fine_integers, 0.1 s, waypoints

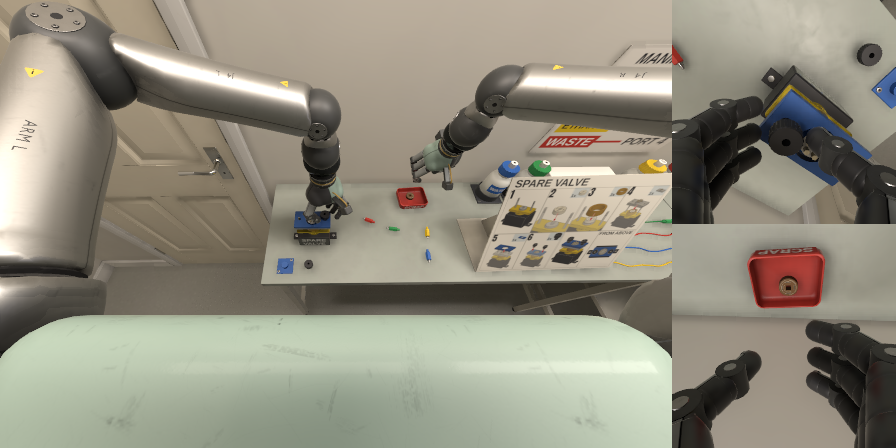R 597 -276 169, 36 -3 -93, -9 99 -6, 35, tips 0 -27 145, 23 25 146, 0 26 147, -23 25 146. L 463 29 140, -1 1 -100, -58 82 1, 34, tips 0 27 145, 23 -25 147, 0 -25 147, -23 -25 147. Base. Head 0 60. Camera 123 -2 679, 50 0 -87, 0 -100 0
59722,-27617,16883,-1427,27718,-651,3544,0,-2710,14512,2303,2517,14607,0,2603,14699,-2303,2460,14619,46334,2908,13965,9507,-29892,-117,3447,0,2685,14474,2303,-2456,14665,0,-2531,14682,-2303,-2489,14651,0,0,0,-1,10486

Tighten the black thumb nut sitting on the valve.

59741,-27607,16847,-1427,27710,-665,3546,0,-2725,14507,2303,2529,14602,0,2634,14744,-2303,2495,14628,46305,2981,13999,18605,-25282,-129,2435,0,2185,14474,2303,-1956,14665,0,-2032,14682,-2303,-1989,14651,17,56,-4,-21,10459
